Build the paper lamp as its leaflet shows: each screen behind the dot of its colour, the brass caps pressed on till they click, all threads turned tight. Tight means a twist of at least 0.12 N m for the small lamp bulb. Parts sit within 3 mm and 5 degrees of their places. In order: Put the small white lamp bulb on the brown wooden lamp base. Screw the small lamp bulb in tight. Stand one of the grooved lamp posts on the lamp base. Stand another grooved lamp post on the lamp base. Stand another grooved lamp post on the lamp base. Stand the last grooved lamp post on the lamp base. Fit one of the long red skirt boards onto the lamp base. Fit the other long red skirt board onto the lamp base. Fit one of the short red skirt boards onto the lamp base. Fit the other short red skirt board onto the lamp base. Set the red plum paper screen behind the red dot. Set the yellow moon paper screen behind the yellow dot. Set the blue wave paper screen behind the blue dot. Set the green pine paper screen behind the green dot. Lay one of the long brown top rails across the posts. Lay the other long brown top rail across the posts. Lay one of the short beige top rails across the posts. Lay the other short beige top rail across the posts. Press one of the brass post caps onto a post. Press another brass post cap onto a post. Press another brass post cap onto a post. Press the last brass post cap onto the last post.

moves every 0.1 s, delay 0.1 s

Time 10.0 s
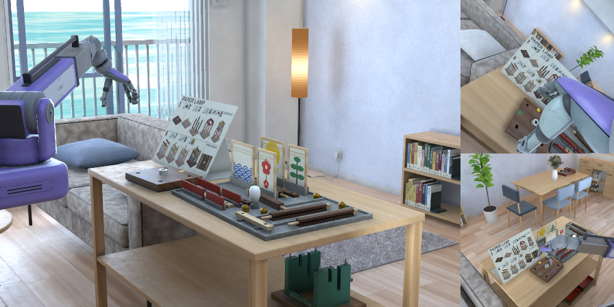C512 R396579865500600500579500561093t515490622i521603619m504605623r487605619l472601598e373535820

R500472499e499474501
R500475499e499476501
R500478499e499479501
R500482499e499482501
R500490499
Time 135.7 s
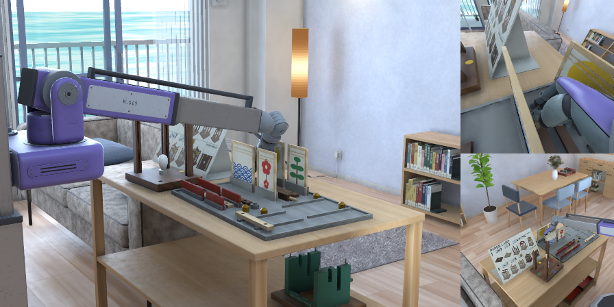C512 R513638832453588494521518596000t515544622i524554621m506552623r492529571l483531564e515585791

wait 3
R500485499t500502499i500501500m500499499
R499470499t500494500i500506502m500506500r499501502l500500502
R499456499t500485500i501509501m500514500r499502504l500501506
R499451498t500483500i500513502r499502505
R502448497i500510501m500511500r500501503l500502505
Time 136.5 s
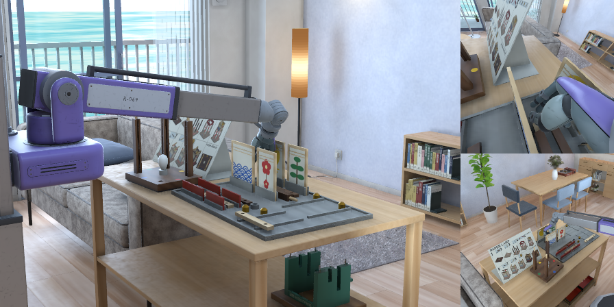C512 R513627832453588494522518596011t515535622i524561623m506561623r491531575l482531567e515577791

R503449494500502500500r500500502l500501502
R508452487501505500500l500501502
R512459478502508499500
R519470468503512498500
R523480461504515498500
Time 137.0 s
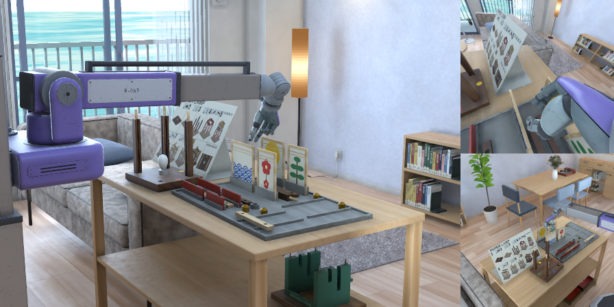C512 R517605826454589499529516594028t515526622i524569623m506569623r491531578l482532570e515557786

R526489457504517498500
R527495454504518497500
R528499453504519496500
R527502453503519496500
R526505454503518496500
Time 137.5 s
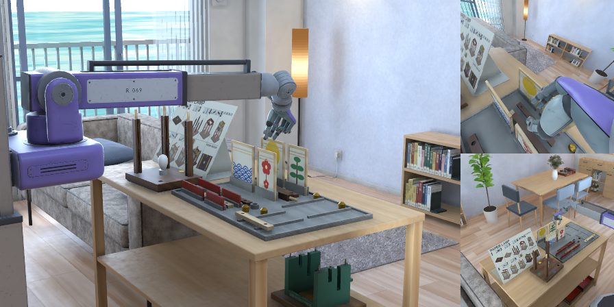C512 R531601806461590519557507582028t515526622i524569623m506569623r491531578l482532570e515554762

R524510458502517496500
R521519464502514496500
R517529471501511497500
R511540481501508498500
R506547489
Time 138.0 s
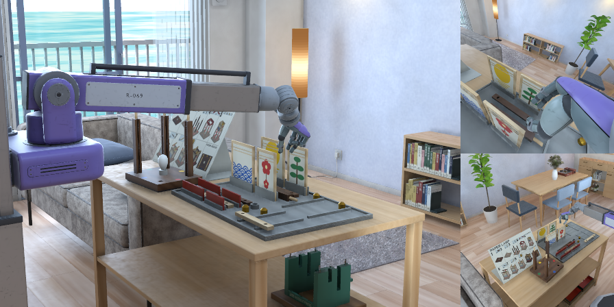C512 R542610789472591530575501566028t515526622i524569623m506569623r491531578l482532570e515561743

R502550495500502499500
R500549497
R499543499
R499535499
R499521499
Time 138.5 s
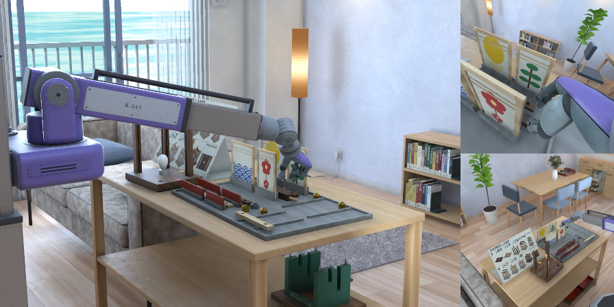C512 R543634787473591531577501564028t515526622i524569623m506569623r491531578l482532570e515582741

hold
hold
hold
R500499499
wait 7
R499508499
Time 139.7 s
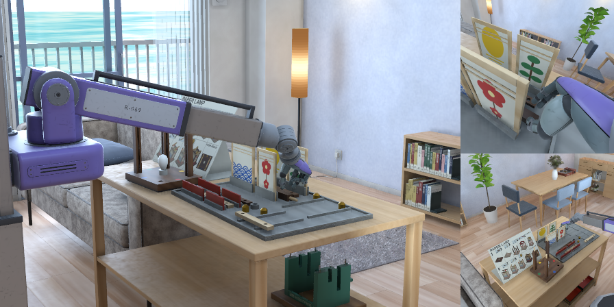C512 R543637787474591531577500564028t515526622i524569623m506569623r491531578l482532570e515586741

R499517498
R499522498
R500520499500501499500
R499512499
R499504500
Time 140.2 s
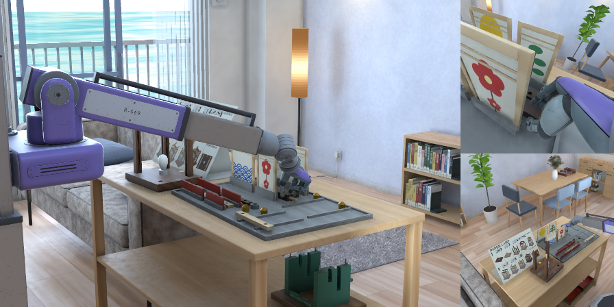C512 R543645786474591531577500564028t515526622i524569623m506569623r491531578l482532570e515593741

R499500499
Rt500502500i500496500m500498500
Rt500506500i500493500m500495500
Ri500493499m500494500
Rt500505500i500493499m500494500
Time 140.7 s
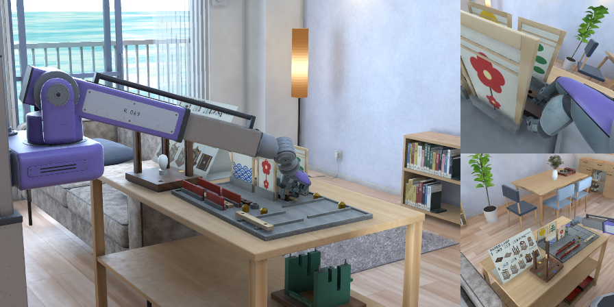C512 R543646786475591532577500563024t515528622i524566623m506568623r491531578l482532570e515594741

Rt500499500i500499500m500494500
Rm500494500
Rt500502499i499498500m500498499
Rt500509498i499496500m499498499r500499498l501500499
Rt500510497i499496499m499498498r500499496l501499496
